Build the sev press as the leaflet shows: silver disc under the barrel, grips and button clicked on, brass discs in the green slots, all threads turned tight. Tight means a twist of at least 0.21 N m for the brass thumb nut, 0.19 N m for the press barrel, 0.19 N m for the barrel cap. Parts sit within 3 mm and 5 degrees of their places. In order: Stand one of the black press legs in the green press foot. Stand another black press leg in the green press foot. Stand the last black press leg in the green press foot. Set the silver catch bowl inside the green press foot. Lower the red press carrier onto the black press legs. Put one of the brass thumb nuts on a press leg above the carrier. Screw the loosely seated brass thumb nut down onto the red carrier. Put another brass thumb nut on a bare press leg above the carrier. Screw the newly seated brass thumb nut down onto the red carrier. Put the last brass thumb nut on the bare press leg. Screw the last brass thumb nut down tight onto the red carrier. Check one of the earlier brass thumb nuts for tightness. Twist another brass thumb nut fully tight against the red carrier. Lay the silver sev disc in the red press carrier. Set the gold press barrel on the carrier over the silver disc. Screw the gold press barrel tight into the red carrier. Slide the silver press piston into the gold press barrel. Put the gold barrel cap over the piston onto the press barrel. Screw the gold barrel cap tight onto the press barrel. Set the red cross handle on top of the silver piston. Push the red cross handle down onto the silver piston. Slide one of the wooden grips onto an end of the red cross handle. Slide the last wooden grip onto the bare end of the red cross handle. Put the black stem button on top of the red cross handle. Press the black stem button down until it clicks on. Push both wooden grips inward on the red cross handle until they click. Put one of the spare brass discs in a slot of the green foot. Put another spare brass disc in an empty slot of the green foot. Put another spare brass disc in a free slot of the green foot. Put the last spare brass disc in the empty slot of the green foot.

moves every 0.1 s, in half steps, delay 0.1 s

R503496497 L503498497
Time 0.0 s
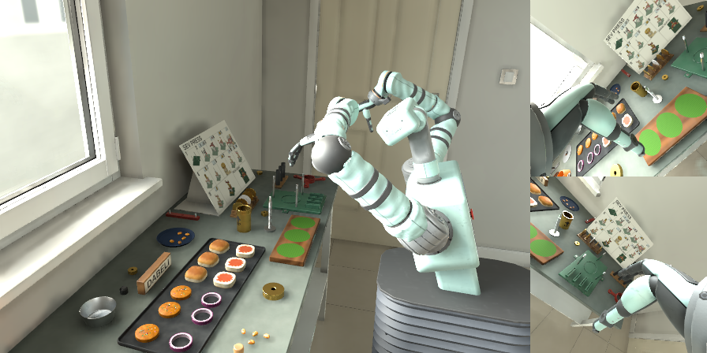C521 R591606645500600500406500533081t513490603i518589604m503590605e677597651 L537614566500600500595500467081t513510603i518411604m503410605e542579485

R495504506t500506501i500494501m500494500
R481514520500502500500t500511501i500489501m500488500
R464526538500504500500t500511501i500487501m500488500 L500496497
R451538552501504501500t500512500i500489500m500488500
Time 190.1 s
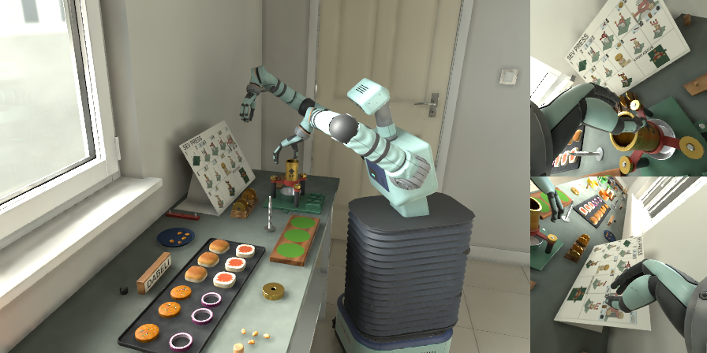C521 R486613713500600500443500418013t513527604i518553605m503553605e555608755 L529642653501600500600499500071t522503605i518420605m503419605e568588579

L515496495500502500500t488506498
Lt496494501
Lt500491502
Lt501493502
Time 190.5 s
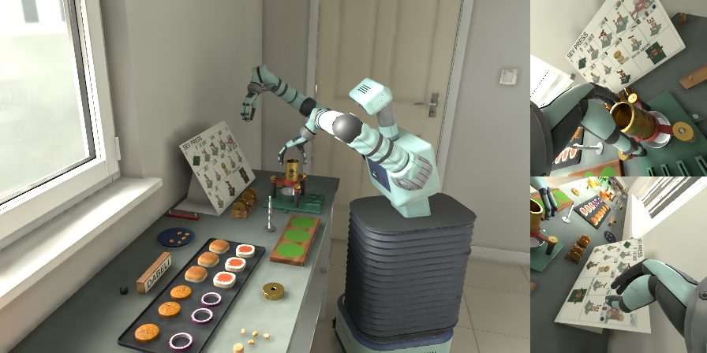C521 R486613713499600500443500418013t513527604i518553605m503553605e555608754 L530642653501600500600499499073t512506604i518420605m503419605e568587579

hold
L504496496t500497500i500501500m500501500
L501500496t500491501i500505501m500504501
Lt500499500i500502500m500503500
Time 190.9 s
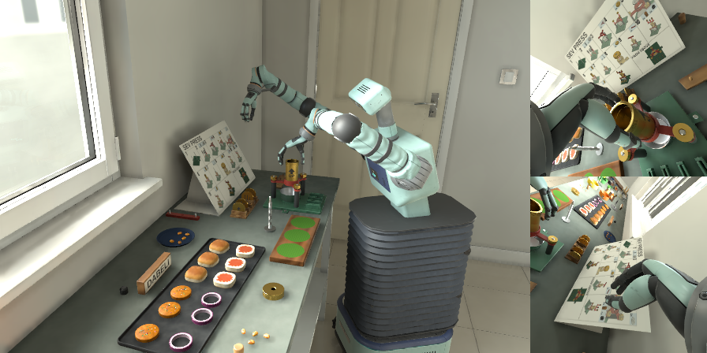C521 R486613712499600500443500418013t513527604i518553605m503553605e555608754 L530642653501600500600499499069t513501605i518420605m503420605e568587579

Lt500496500i500504500m500505500
Lm500505500
Lt500497500i500504500m500505500
Lt500497500i500504500m500505500
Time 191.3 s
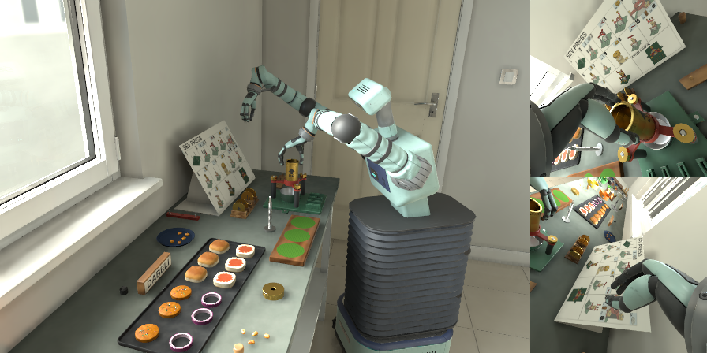C521 R486613713499600500443500418013t513527604i518553605m503553605e555608754 L530642653501600500600499499058t513496605i518425606m503427605e568588579

Lt500497500i500504500m500505500
Lt500497500i500504500m500505500
Lt500497500i500504500m500505500
Lt500501500i500505500m501500500
Li500505500m500499500
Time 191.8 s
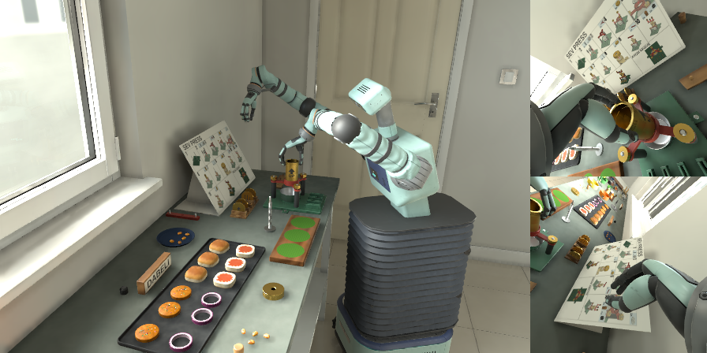C521 R486613713499600500443500418013t513527604i518553605m503553605e555608754 L530642653501600500600499499051t513495605i518432606m504431605e568588579

Lt500495500i500503500m500502500
Lt501483499i500509499m500507499
Lt502473496i499516497m500510498
Lt502473495i499518497m500510498
Lt502472494i499519496m500512497
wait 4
L503496497500514500500
L504496498501530501500
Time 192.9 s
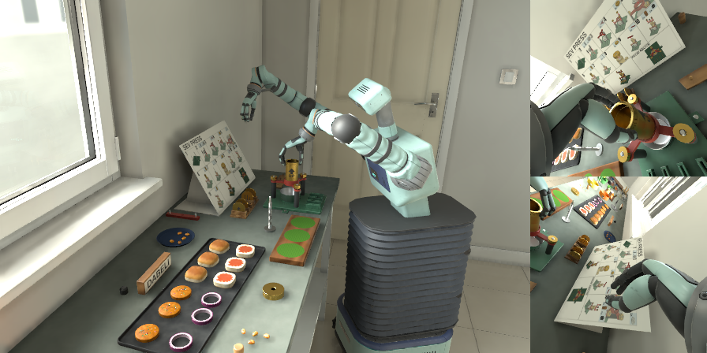C521 R486613713499600500443500418013t513527604i518553605m503553605e555608754 L530642653501600500600499497046t513492605i518433605m503432605e568589578

L504498498501534501500
L504498498500536500500t497472494
L504496501500536500500
L504496501500490500500t490473494i501520496m502509498
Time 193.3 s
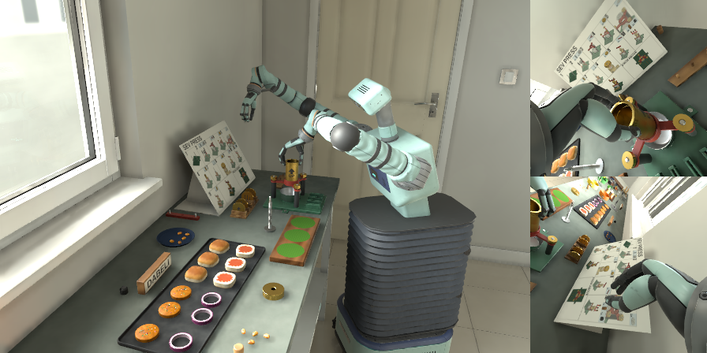C521 R486613712499600500443500418013t513527604i518553605m503553605e555608754 L530642652501600500596500473045t521491604i516433605m502434605e566595571

hold
Lt489473494
hold
hold
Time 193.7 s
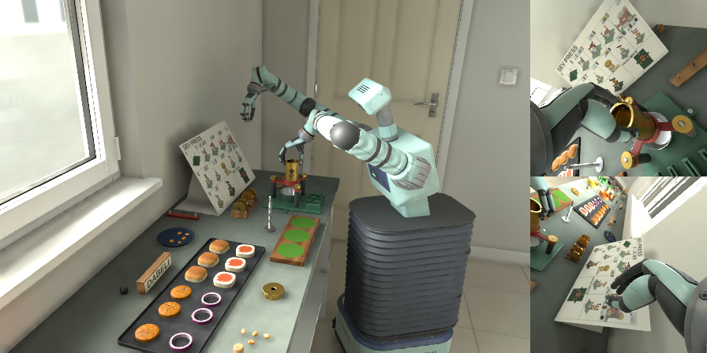C521 R486613713499600500443500418013t513527604i518553605m503553605e555608754 L530642653501600500598500481046t517491604i516433605m503433605e567592574

L503496497501514501500t491473494i501519496
L504496498500526503500
L504496498500522503500t489472494
hold
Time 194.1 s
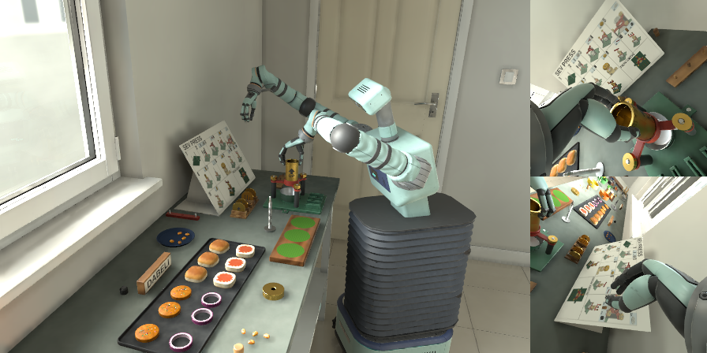C521 R486613713499600500443500418013t513527604i518553605m503553605e555608754 L530642653499600500596501471046t519491604i516433605m502434605e566595571

L503496500500498500500t485472493
L504496498500498500500
Lt484472493i502519496m502510498
hold
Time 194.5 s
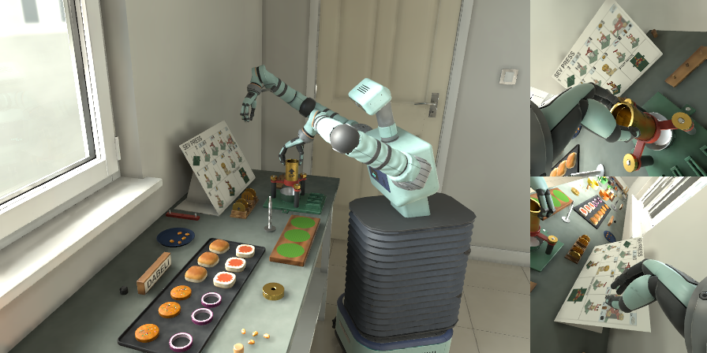C521 R486613713499600500443500418013t513527604i518553605m503553605e555608754 L530642653499600500596501473046t518491604i516433605m502433605e566594572

L503496497
Lt491477496i500515498m501509498
Lt494491499i500506499m501503499
Lt500501500i500499500m500499500
Li500499500
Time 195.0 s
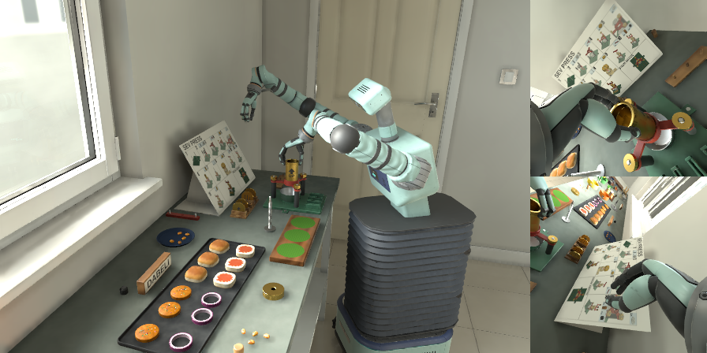C521 R486613713499600500443500418013t513527604i518553605m503553605e555608754 L530642653499600500596501473047t519492604i517432605m502433605e566594572

Lt499502500i500498500m500498500
Lt498502500i500498500m500498500
Lt498505500i500495500m500495500
Lt496508500i500490500m500490500
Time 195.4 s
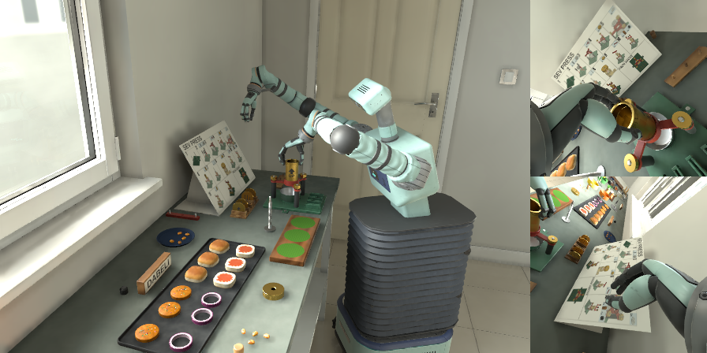C521 R486613713499600500443500418013t513527604i518553605m503553605e555608754 L530642653499600500596501471054t518495604i517429605m502430605e566594572

Lt496508500m501489500
Lt496505500i501494500m501493500
Lt497501500
hold
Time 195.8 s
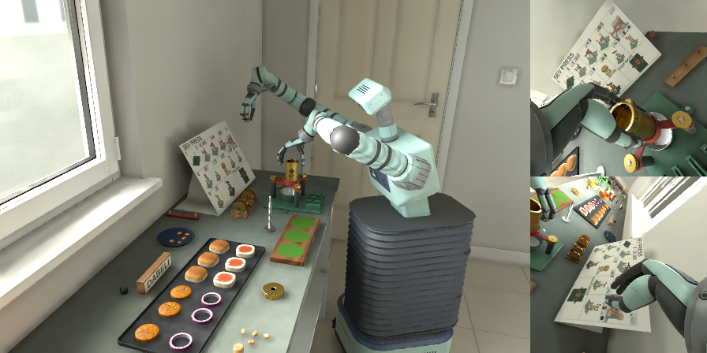C521 R486613713499600500443500418013t513527604i518553605m503553605e555608754 L530642653499600500596501471070t513502605i518419605m503420605e566595572

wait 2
L503480500
L503462497t500497500i500503500m500502500
L501456490t500492500i500508500m500508500
L495460479t500488500i500512500m500512500
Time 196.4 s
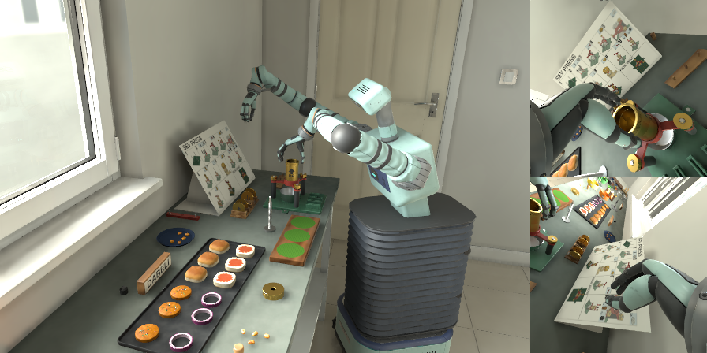C521 R486613713499600500443500418013t513527604i518553605m503553605e555608754 L530637652499600500596501471067t513501605i518421605m503421605e568592571

L489478459t500489500i500511500m500512500
L481498438t500505500i500495500m500495500
L475512421t500510500i500489500m500489500
L472516410500498500500
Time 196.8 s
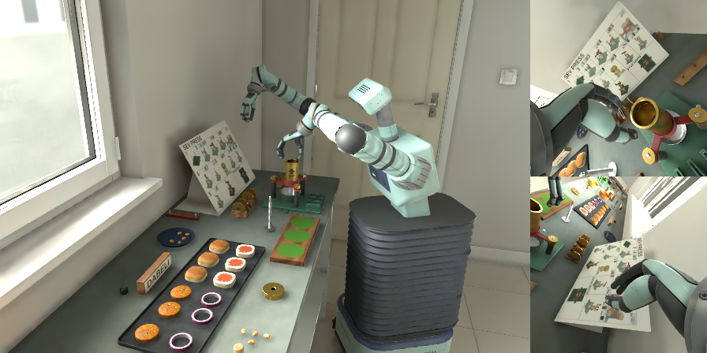C521 R486613713499600500443500418013t513527604i518553605m503553605e555608754 L526635642499600500596501471055t513495605i518427606m503427606e571595561

L472516407
L471516409
L471518409t500501500
L470518406t500498500i500502500m500502500
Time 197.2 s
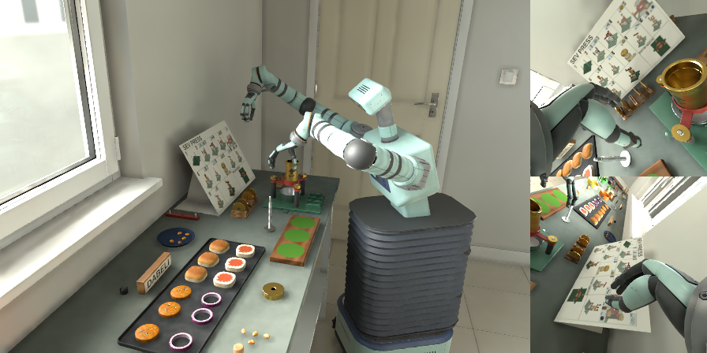C521 R486613713499600500443500418013t513527604i518553605m503553605e555608754 L519639622500600501596501472069t513502605i518420606m503420606e576603547

L470518406499498499500t500492500i500508500m500508500
L471518409t500489500i500511500m500512500
L474516417t500489500i500511500m500512500
L478512427499498501500t500490500i500511500m500512500
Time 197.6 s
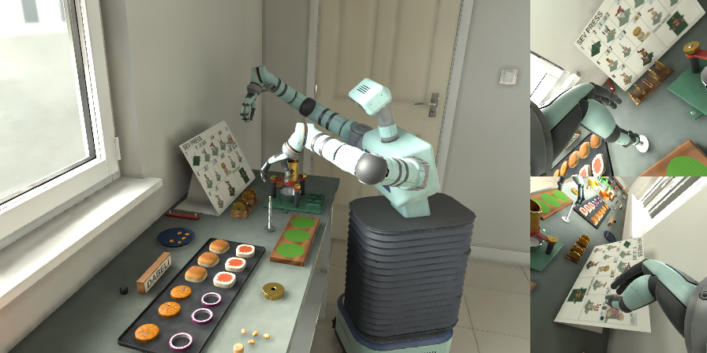C521 R486613712499600500443500418013t513527604i518553605m503553605e555608754 L512644602500600500596500473052t513493605i518429606m503429606e582609537

L484508450t500490500i500511500
L492504471t500491500i500505500m500506500
L497500486t500497500i500505500m500504500
Lt500497500
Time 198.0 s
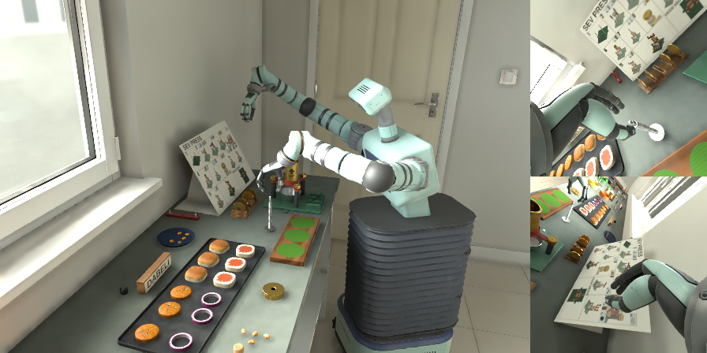C521 R486613712499600500443500418013t513527604i518553605m503553605e555608754 L508646592500600500596500473031t513482605i518439606m503439606e585611535

Lt500494499i500506499m500503499
Lt500498500i500501500m500501500
Li500499500
hold
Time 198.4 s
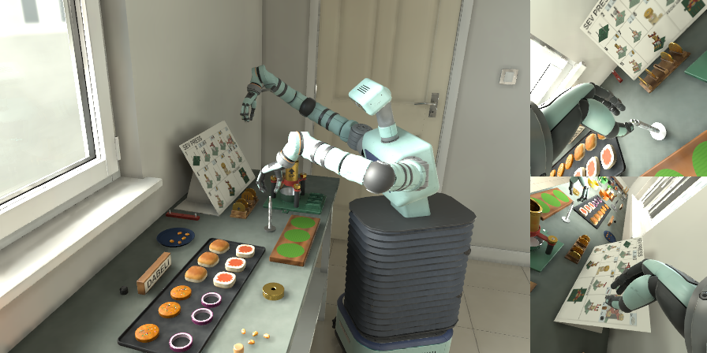C521 R486613712499600500443500418013t513527604i518553605m503553605e555608754 L508646592500600500596500473025t513479605i518443605m503442605e585611535

L503506500
L504522501
L504538501
L503548500
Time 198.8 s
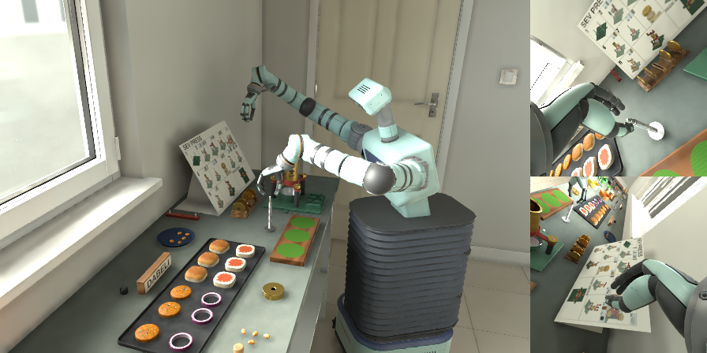C521 R486613712499600500443500418013t513527604i518553605m503553605e555608754 L508651593500600500596500473026t513480605i518441605m503442606e584613534

L503546500
L504534498
L504518498
L503504500
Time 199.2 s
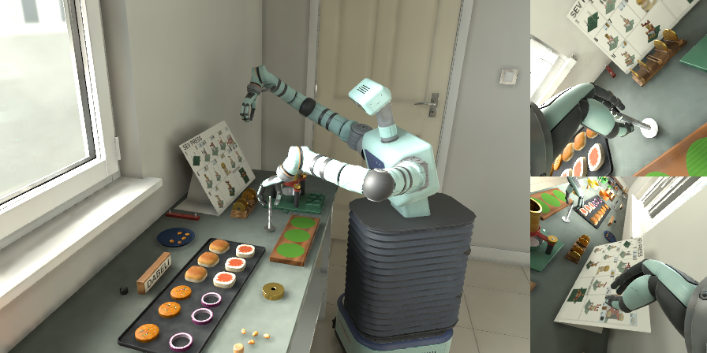C521 R486613712499600500443500418013t513527604i518553605m503553605e555608754 L509659592500600500596500473026t513480605i518441605m503442606e584617534

hold
hold
Lt500494500i500505500m500506500
hold
Lt500494500i500506500m500506500
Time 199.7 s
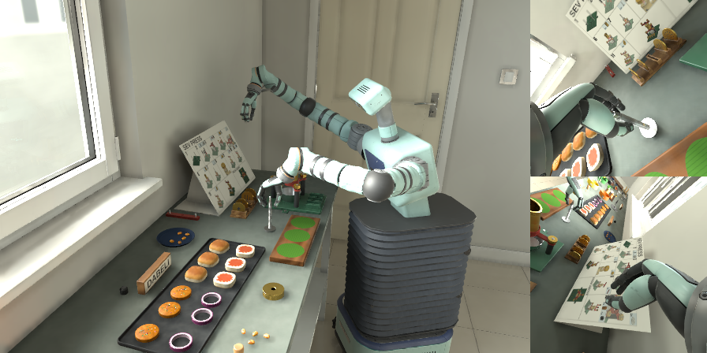C521 R486613712499600500443500418013t513527604i518553605m503553605e555608754 L508659592500600500596500473021t513477605i518444606m503444606e584617533

Lt500494500i500506500m500506500
Lt499495500i500506500m500506500
Lt499494500i500506500m500506500
Lt500494500i500506500m500506500
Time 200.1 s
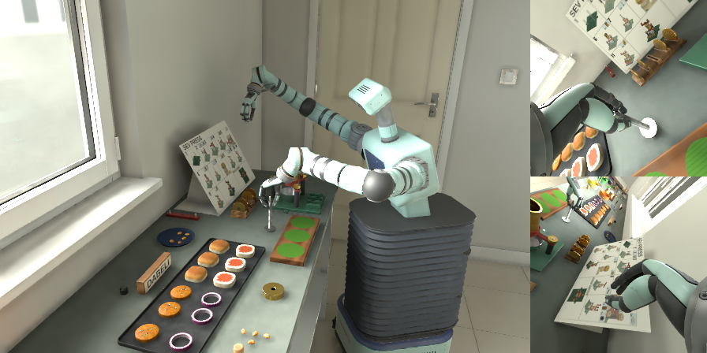C521 R486613712499600500443500418013t513527604i518553605m503553605e555608754 L509659592500600500596500473007t513471605i518451606m503452606e584617533

Lt500499499i500507499m500501499
Lt500494498i500503499m500503498
Lt500490496i499504497m500504497
Lt501488496i499504498
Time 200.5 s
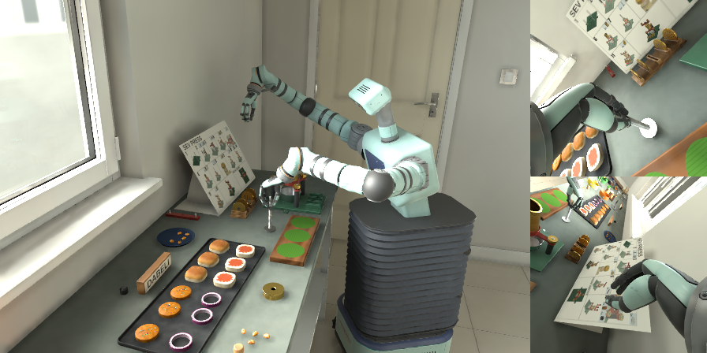C521 R486613712499600500443500418013t513527604i518553605m503553605e555608754 L508659592500600500596500473004t513471605i518454606m503453606e584617533

Lt501490497i499504498
Lt500492498
hold
hold
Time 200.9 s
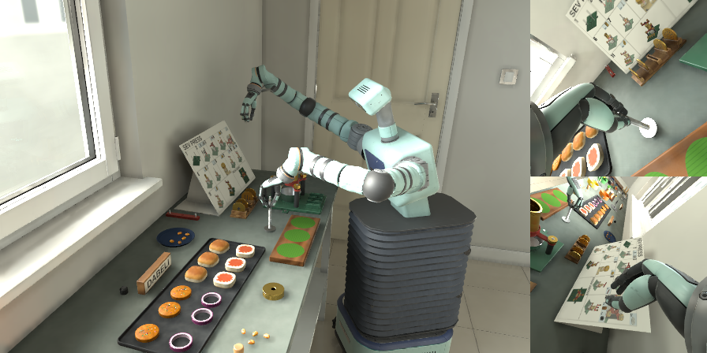C521 R486613712499600500443500418013t513527604i518553605m503553605e555608754 L509659592500600500596500473003t513469605i518453605m503453605e584617533

L503476500
L503456506501502501500
L511442527501506501500
L520436546500512500500
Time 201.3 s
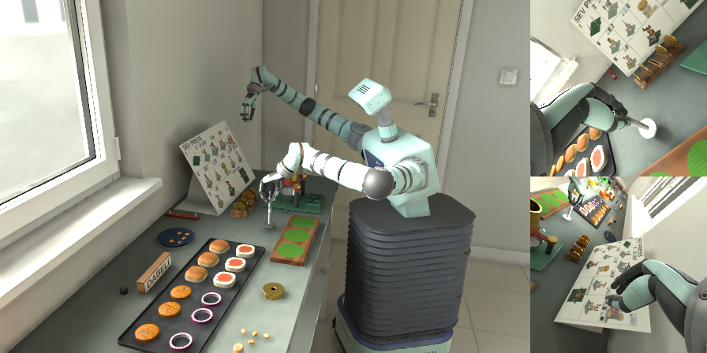C521 R486613712499600500443500418013t513527604i518553605m503553605e555608754 L509652595499600500596501471003t513469605i518453605m503453605e584614534

L526430566500516500500t500490496i500506498
L529428577501518499500t500489496
L531426578501520499500t500489496m501505498
L531426578500520500500
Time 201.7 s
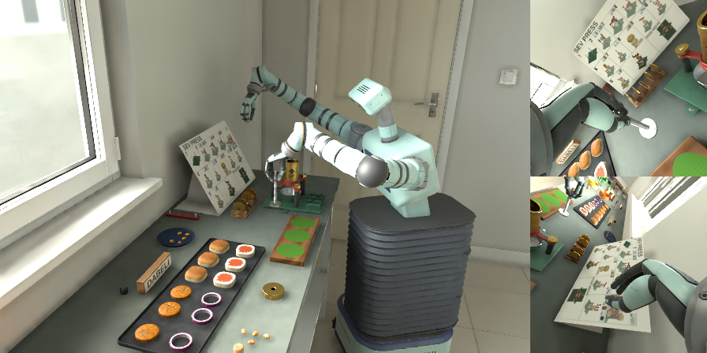C521 R486613712499600500443500418013t513527604i518553605m503553605e555608754 L514639608500600501592500461003t513469605i518453605m503453605e581609539

L532426580500520500500
L532426580500520500500
L531426578500520500500
L529428577501520501500e480462556
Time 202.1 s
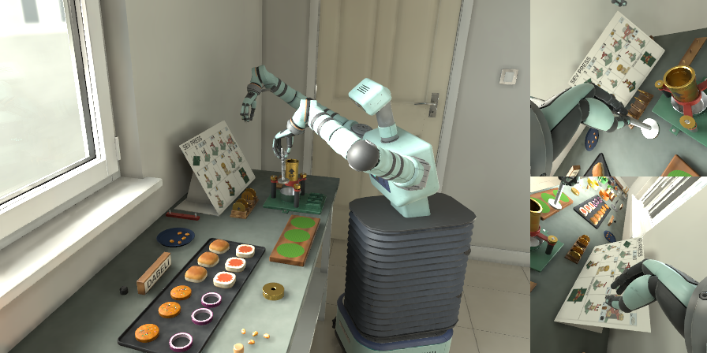C521 R486613713499600500443500418013t513527604i518553605m503553605e555608754 L521622628500600500584500445003t513469604i518454605m503453606e575598552

L530432576501520501500e485464554
L530442573500518500500e485472554
L529466568501518499500e482484551
L526492563503516500500
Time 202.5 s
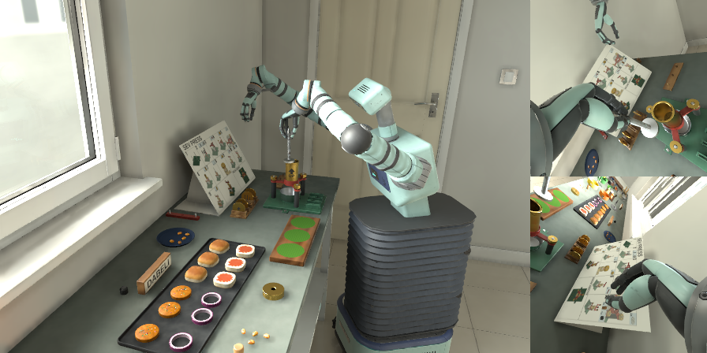C521 R486613713499600500443500418013t513527604i518553605m503553605e555608754 L528611645501600500575499434003t513469604i518454605m503453606e572590564

L520500549501512501500
L515500531501508501500
L510498515
L506496503500502500500
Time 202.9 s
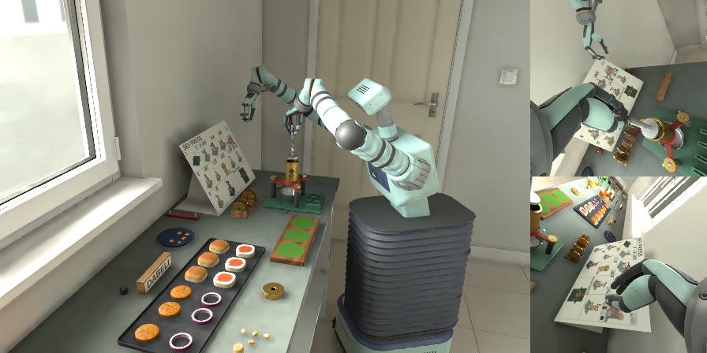C521 R486613713499600500443500418013t513527604i518553605m503553605e555608754 L531611653500600501571500429003t513469604i518454605m503453606e570590569

hold
hold
hold
hold
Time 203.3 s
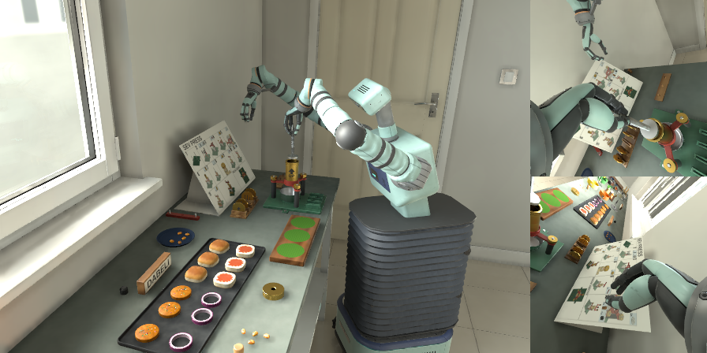C521 R486613713499600500443500418013t513527604i518553605m503553605e555608754 L531611653500600500570500429003t513469604i518454605m503453606e570590569

L504504496504500504500
L507510496506500508500
L507512496
L506514497501500501500t499490496i499507497
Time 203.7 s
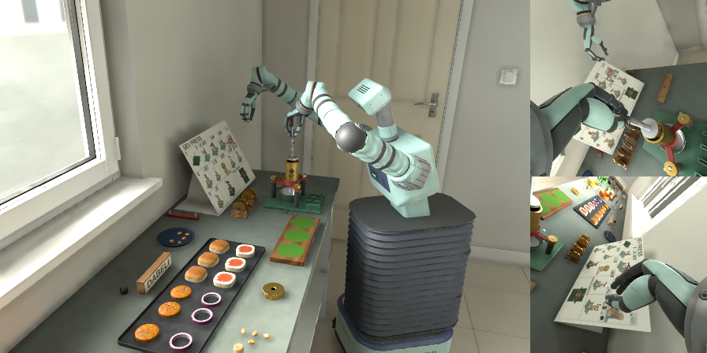C521 R486613713499600500443500418013t513527604i518553605m503553605e555608754 L531613652497600503570504429003t513469604i518454605m503453606e570592567

L503522500
L501530499
L503544497
L503556497
